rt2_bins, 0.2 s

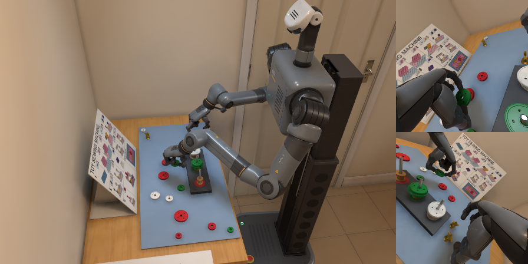R 420 -202 113, 0 0 -100, 97 24 0, 35, tips 17 11 112, 27 82 114, 6 44 75, -13 40 66. L 541 14 96, 1 0 -100, -90 44 -1, 22, tips 17 -20 108, 26 -72 109, 6 -44 66, -13 -42 59. Base. Camera 541 1135 1181, -7 -78 -63, -100 8 2

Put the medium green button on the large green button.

0 125 95 115 127 128 124 161 128 128 128 128 128 128 128 128 128 128 128 128 97 119 142 128 128 128 237 128 128 128 128 128 128 128 128 128 128 128 128 128 128 128
